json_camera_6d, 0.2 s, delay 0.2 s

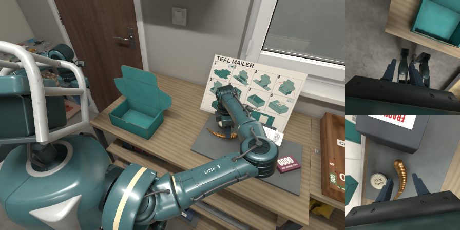R 248 70 847, 22 72 66, -7 68 -73, 51. L -375 -52 779, 3 74 67, 92 25 -31, 34. Base. Camera 701, -2 -73 -69
{"right": {"position": [0.248, 0.070, 0.847], "rotation": [0.974, -0.109, -0.200, -0.073, 0.683, -0.727], "gripper": 0.051}, "left": {"position": [-0.375, -0.052, 0.779], "rotation": [0.396, -0.627, 0.671, 0.918, 0.249, -0.309], "gripper": 0.034}, "base": [0.000, 0.000, 0.000]}

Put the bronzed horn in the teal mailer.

{"right": {"position": [0.256, 0.096, 0.870], "rotation": [0.973, -0.105, -0.204, -0.078, 0.684, -0.725], "gripper": 0.051}, "left": {"position": [-0.375, -0.052, 0.779], "rotation": [0.396, -0.627, 0.671, 0.918, 0.249, -0.309], "gripper": 0.034}, "base": [0.000, 0.000, 0.000]}
